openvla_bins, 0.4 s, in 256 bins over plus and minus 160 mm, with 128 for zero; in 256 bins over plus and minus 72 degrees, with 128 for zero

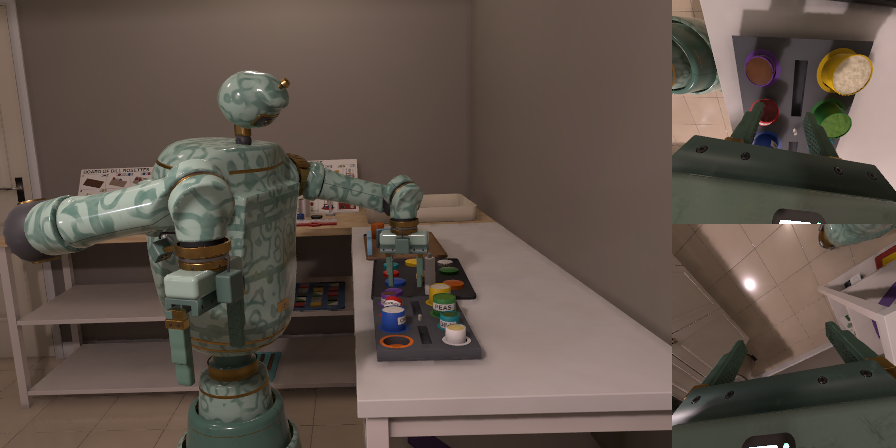R -160 170 734, 5 98 18, 35 -18 92, 110. L 166 137 1347, 5 98 19, 97 0 -23, 56. Base. Camera 490, -4 -98 -19

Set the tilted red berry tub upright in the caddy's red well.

128 128 128 128 128 128 255 118 126 142 128 142 131 130 128 128 128
